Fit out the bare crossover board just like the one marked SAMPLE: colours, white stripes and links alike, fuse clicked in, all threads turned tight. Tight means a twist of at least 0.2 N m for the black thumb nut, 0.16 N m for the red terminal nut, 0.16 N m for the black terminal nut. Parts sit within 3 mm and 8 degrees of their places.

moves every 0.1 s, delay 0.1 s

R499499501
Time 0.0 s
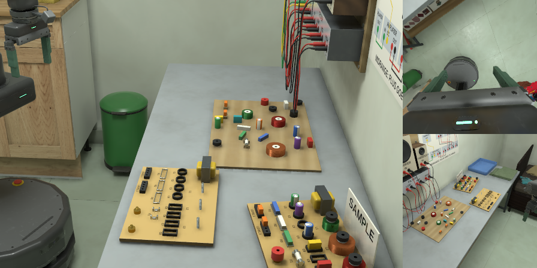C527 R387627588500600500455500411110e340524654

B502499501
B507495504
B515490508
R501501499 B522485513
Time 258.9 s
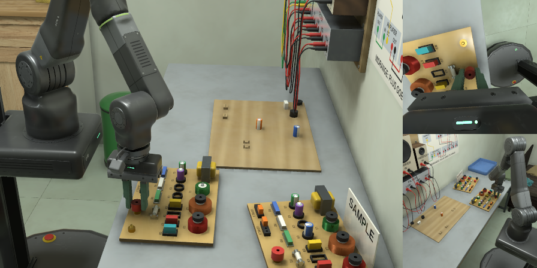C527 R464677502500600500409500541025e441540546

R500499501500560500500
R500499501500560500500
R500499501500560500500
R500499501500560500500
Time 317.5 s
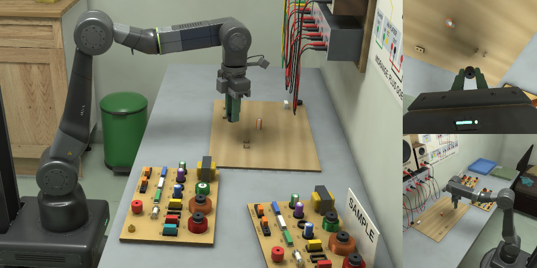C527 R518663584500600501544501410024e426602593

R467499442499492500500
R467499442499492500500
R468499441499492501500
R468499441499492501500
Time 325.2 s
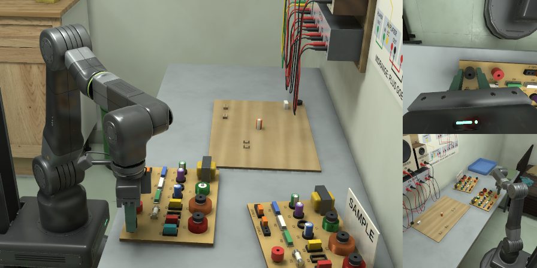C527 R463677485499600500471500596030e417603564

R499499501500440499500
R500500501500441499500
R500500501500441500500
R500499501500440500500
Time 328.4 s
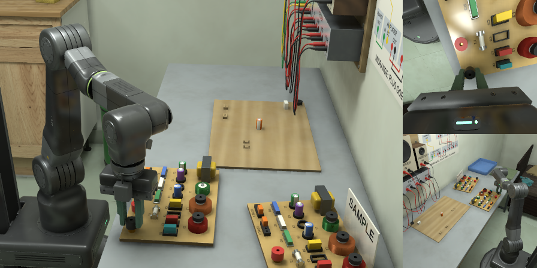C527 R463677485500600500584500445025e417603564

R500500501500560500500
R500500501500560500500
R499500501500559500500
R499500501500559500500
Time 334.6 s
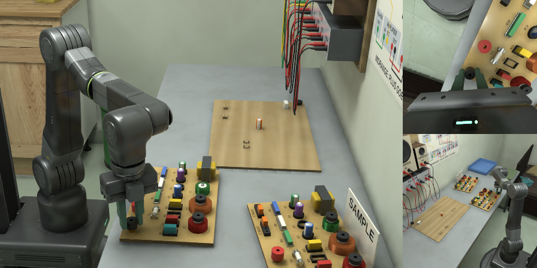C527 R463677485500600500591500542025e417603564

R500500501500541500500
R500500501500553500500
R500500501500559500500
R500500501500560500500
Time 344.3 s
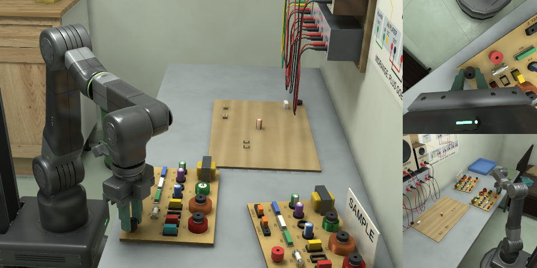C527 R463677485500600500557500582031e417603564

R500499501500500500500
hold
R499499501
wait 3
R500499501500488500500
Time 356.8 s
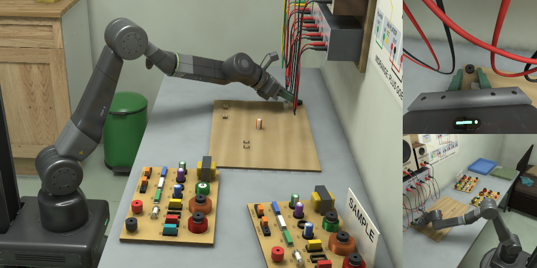C527 R578677656582554520524500403034e448615617

R508505502
R507504501
R504503501
hold
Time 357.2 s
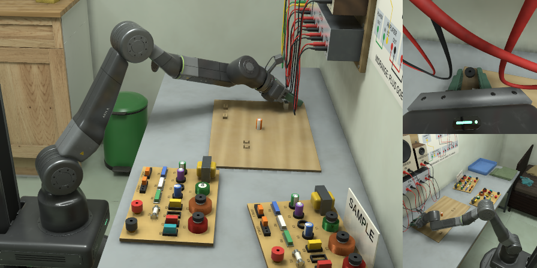C527 R581679656582554520524500403034e451617618

hold
R499498499500500500485
hold
hold
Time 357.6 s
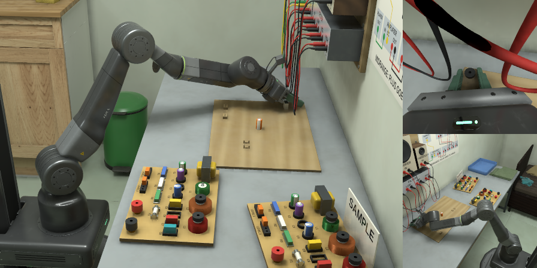C527 R581679657582554520524500403034e451617618

hold
hold
hold
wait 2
R496497499
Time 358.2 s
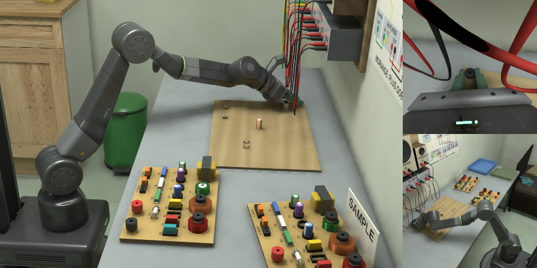C527 R581679657582554520524500403024e451617618

R493495498
R491493497
R492492496
R493491496
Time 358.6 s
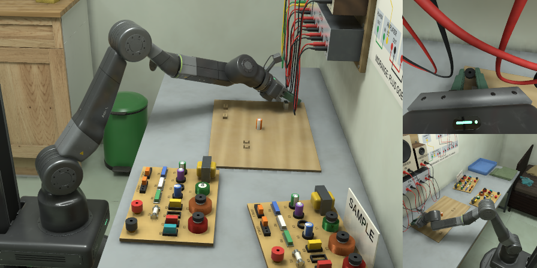C527 R578676656582554520524500403024e448615617

R493490496
R493489495
R491490495
R486493494
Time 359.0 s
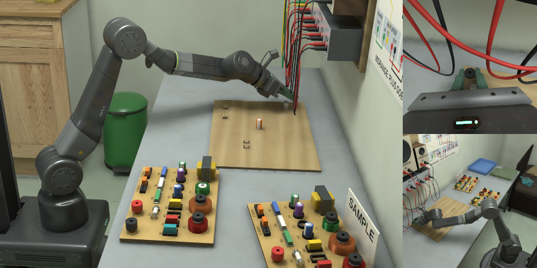C527 R575672654582554520524500403024e445613615

R481496493
R479497492
R477498492500501500500
R475500491500506500500
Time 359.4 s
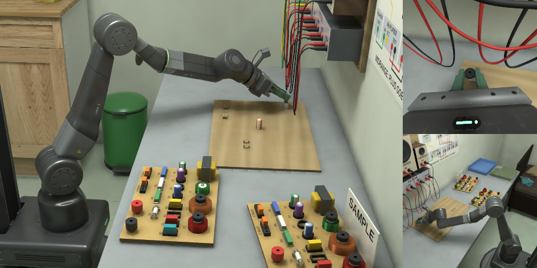C527 R567672651582554520523500403024e438609612

R472503490500511500500
R471505489500515500500
R471505489500517500500
R474506490500514500500
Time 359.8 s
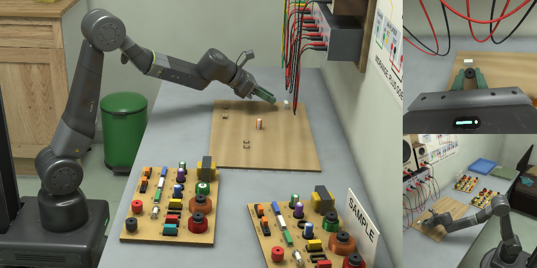C527 R555674647584554502503499400024e431605610

R478506491500510500500
R485508494500506500500
R492508497
R497507499
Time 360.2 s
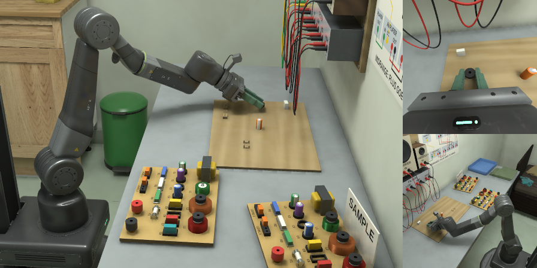C527 R548677645584554494493499400024e428605610

R498506499501500500514
R498504499
hold
hold
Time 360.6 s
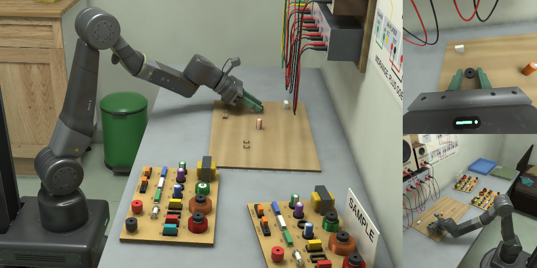C527 R548679645584554494493500400038e428605610

hold
hold
R500498499500500506500
R500497498500500513500
R499497499501500517500
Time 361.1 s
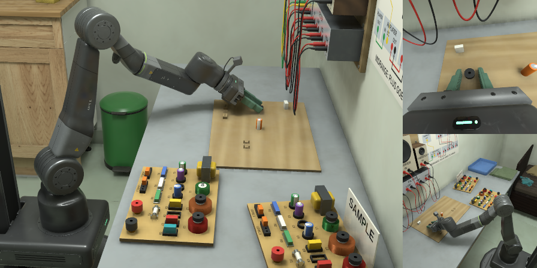C527 R548679644579561494493499400038e428605611

R498497500501500517500
R497498501501500517500
R498498500501500518500
R498498500501500518500
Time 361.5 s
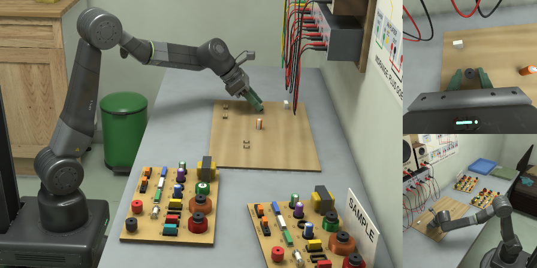C527 R548678644559581496494500400038e431606613

R499497500501500517500
R499498500501500517500
R499497499501500517500
R499497499501500517500
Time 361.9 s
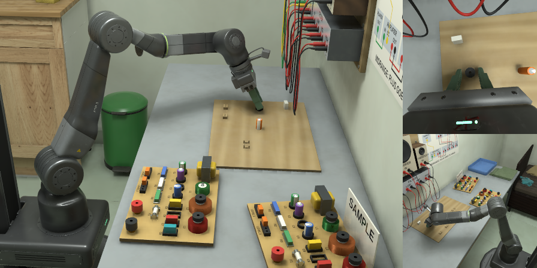C527 R547677645539592497494500400038e439610615

R498497499501500517500
R498497499501500517500
R498496499501500517500
R498496500501500517500
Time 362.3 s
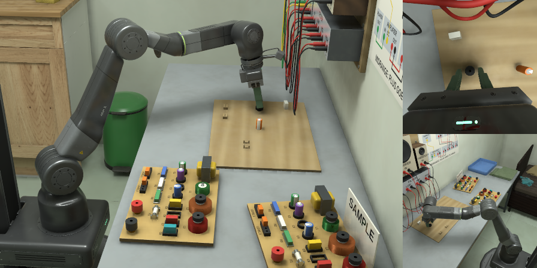C527 R547676645515599499494500400038e450616618

R499496499501500516500
R499498499501500510500
R499499499
hold
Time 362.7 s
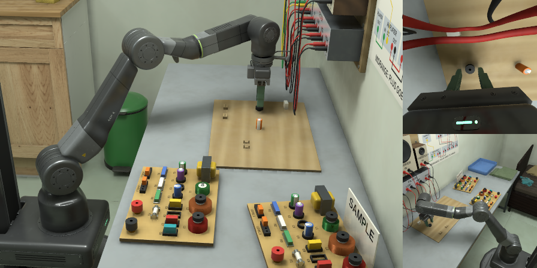C527 R547675645500600500494500400038e458622620

hold
R499505499500504500500
R499511499500507500500
R499513499
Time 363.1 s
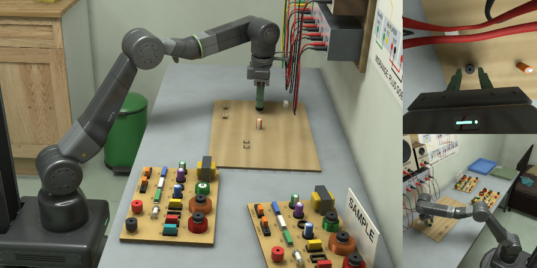C527 R547678645500600500488500401038e457622620

R499510499
R499505499
hold
hold
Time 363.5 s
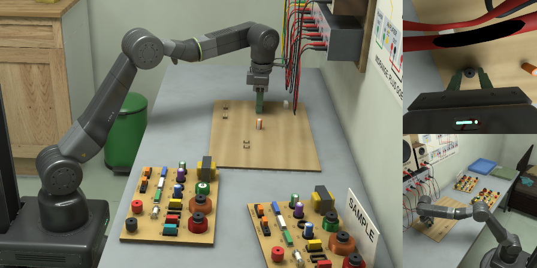C527 R547681644500600500488500401038e457622620

R500499499500500500480
hold
hold
R499499500
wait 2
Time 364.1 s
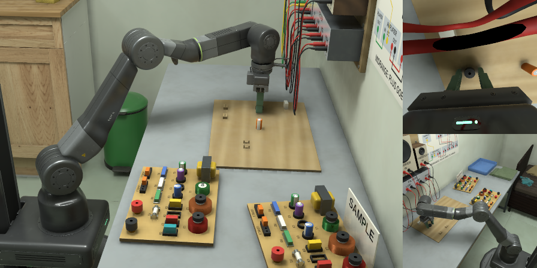C527 R547681645500600500488500401035e458622620

R499499499
hold
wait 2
R499491499
R499483499
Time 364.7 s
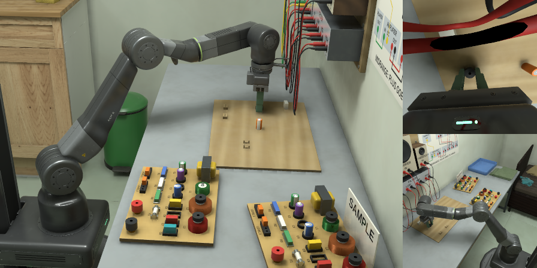C527 R547679644500600500488500401024e458622620

R499474499
R498470496
R493470482500496500500
R487473465500492500500
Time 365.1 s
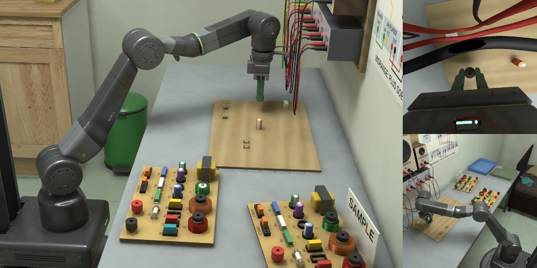C527 R546668642500600500490500400024e457621618

R481482451500486500500
R478492443500480500500
R477498440500478500500
R477499439499478500500
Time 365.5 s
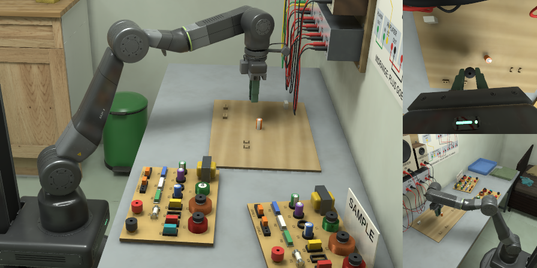C527 R537664619500600501516501401024e446611606

R477499439499478500500
R477499439500478500500
R477499440500478500500
R477499440499478500500
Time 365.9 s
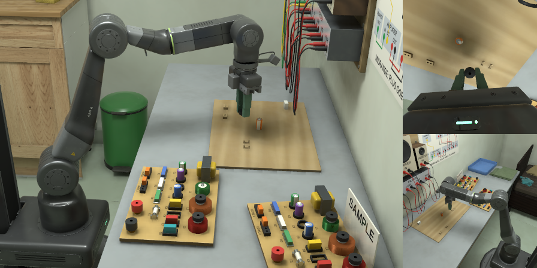C527 R526664590500600501551501414024e435605596

R477499439499477500500
R477499439499477500500
R477499440499478500500
R477499440499478500500
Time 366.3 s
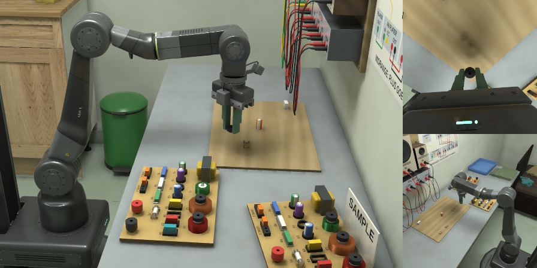C527 R516664564500600500576500436024e428603588

R477499439500478500500
R477499439500478500500
R478499440499478500500
R478501442499479500500
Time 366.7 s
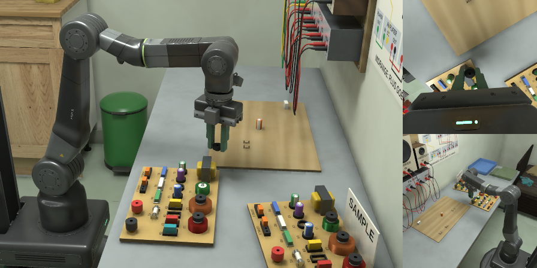C527 R507664538500600501593500464024e425602582

R481507449499482500500
R485514459499487500500
R491517475
R496516489499498500500
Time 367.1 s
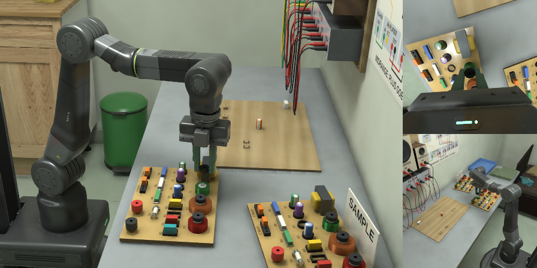C527 R501669523500600501598500478024e426603576

R499510497
hold
hold
R499499501
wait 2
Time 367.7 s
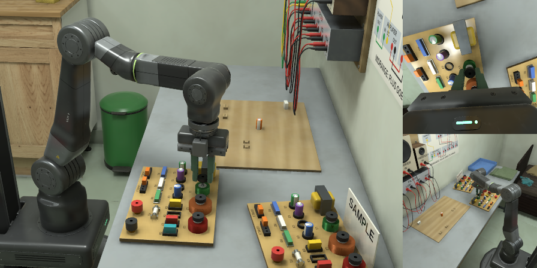C527 R501672522500600500598500479024e426603576

hold
R500500502
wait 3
R499500500
R498501500
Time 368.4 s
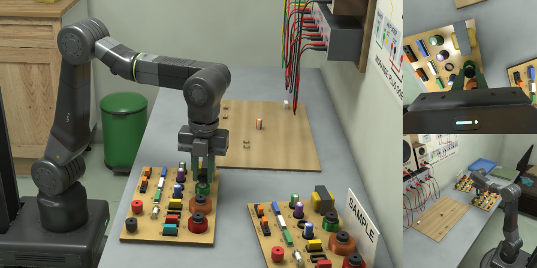C527 R501672523500600500598500479024e426603576

R498503500
R499504501
R500503501
R500503501
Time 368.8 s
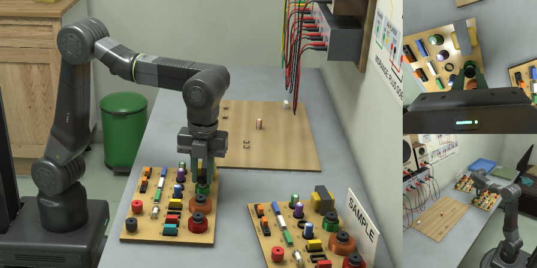C527 R501673523500600500598500479024e426603576

R499502500
hold
hold
R499500500500512500500
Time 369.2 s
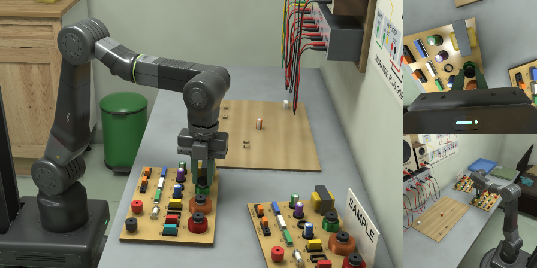C527 R501674523500600500597500477024e426603576

R499500500500525500500
R499500500500540500500
R499501500500551500500
R499501500500556500500
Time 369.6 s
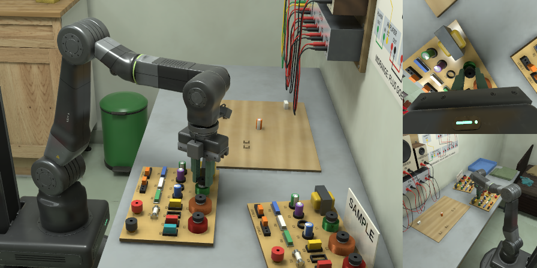C527 R501674523500600500565500424024e426603576

R499501500500557500500
R499501500500558500500
R499501500500558500500
R499501500500557500500
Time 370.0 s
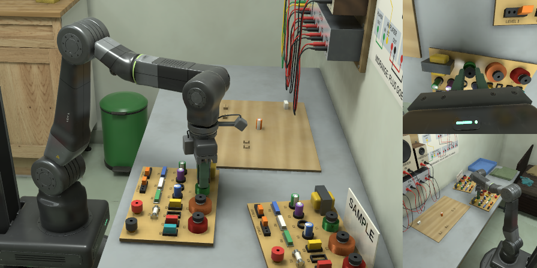C527 R501674523500600500496500400024e426603576

R499501500500557500500
R499501499500557500500
R499501499500557500500
R499501499500558501500
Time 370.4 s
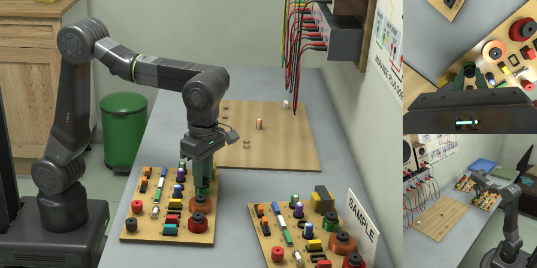C527 R501674523500600500422500437024e426603576

R499501499500558501500
R499501499500557500500
R499501499499557500500
R499501499499558501500
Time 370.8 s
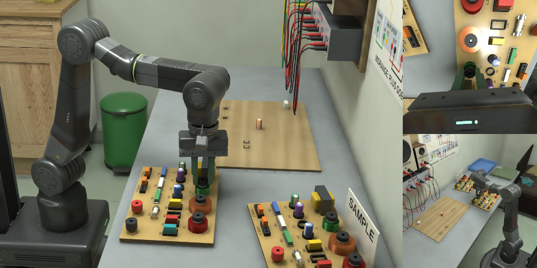C527 R501674523500600500401500517024e426603576

R499501499500558500500
R498501499500557500500
R498501499500557501500
R498501499500557501500
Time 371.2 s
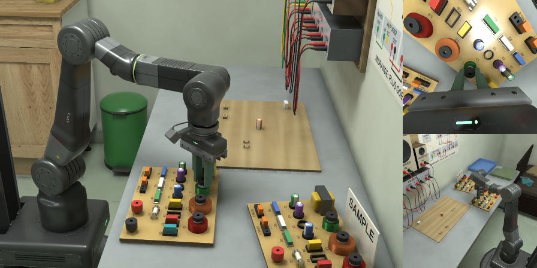C527 R501674523500600500457500590024e426603576

R498501499500556501500
R498501499500546501500
R498501500500533500510
R498501500500518500506
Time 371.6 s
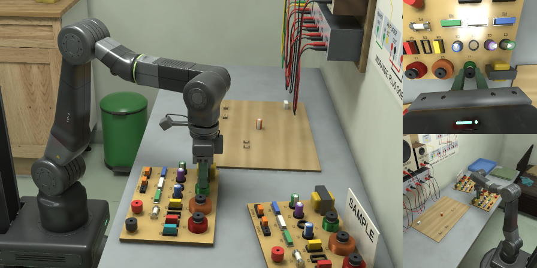C527 R501674523500600500512500599024e426603576

hold
hold
hold
hold
hold
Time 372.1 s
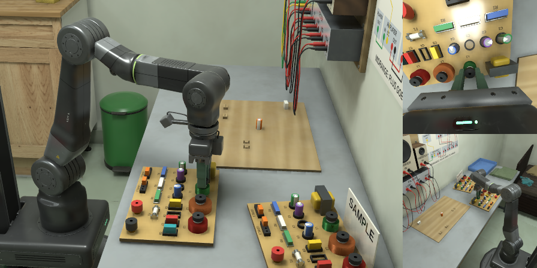C527 R501674523501600500518500598024e426603576

hold
hold
hold
R500499500500488500500
R500499500500473500500
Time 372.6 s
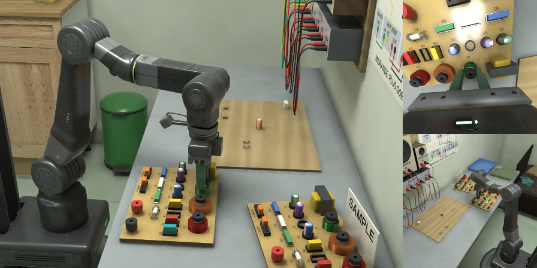C527 R501674523500600500516500599030e426603576

R499499501500458500500
R499499501500447500500
R499499501500442500500
R500499500500440500500
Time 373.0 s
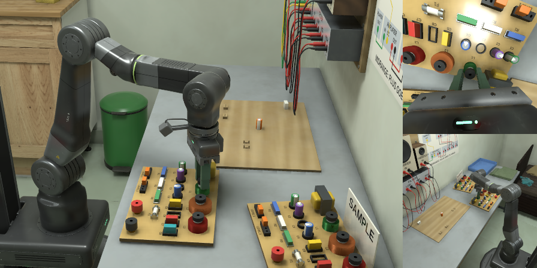C527 R501674523500600500452499588030e426603576

R500499500500440500500
R499499500500440499500
R499499501500440499500
R499499501500440500500
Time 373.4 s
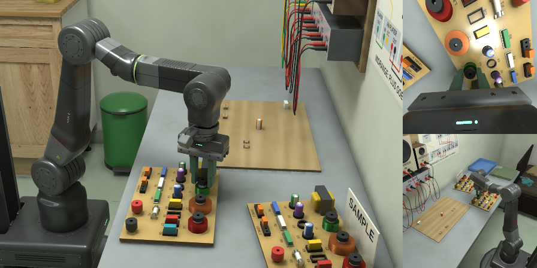C527 R501674523500600500402500518030e426603576

R500500501500441500500
R500500500500441500500
R499499500500440500500
R499499501500440500500
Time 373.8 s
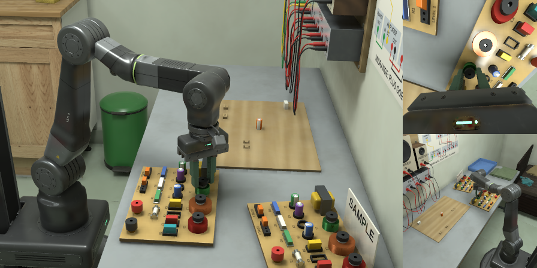C527 R501674523500600500424500435030e426603576

R499499501500440500500
R499499500500440500500
R499499500500440500500
R500499501500441499500
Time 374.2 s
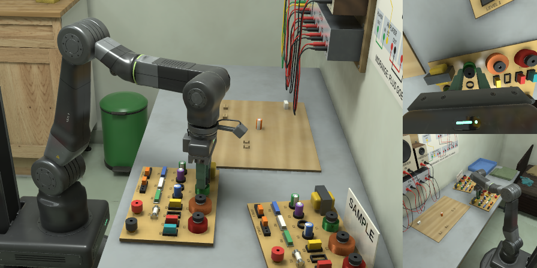C527 R501674523500600500503500400030e426603576

R500499501500441499500
R499499500499440500500
R499500500499440500500
R499500501500440500500
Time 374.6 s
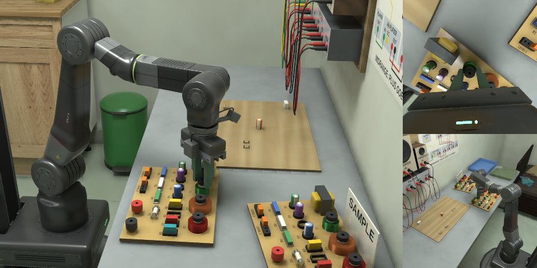C527 R501674523500600500579500439030e426603576

R499499501500440500500
R500499501500440500500
R500499501500440500500
R499499500500443500500
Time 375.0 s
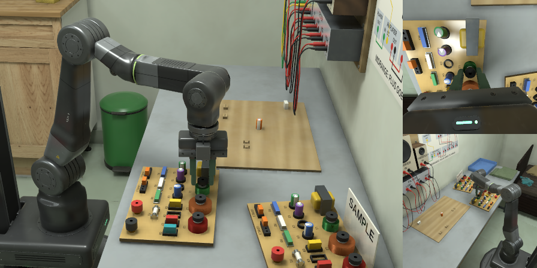C527 R501674523500600500597500523030e426603576

R499499500500453499500
R499499500500466499490
R499499501500481500500
hold
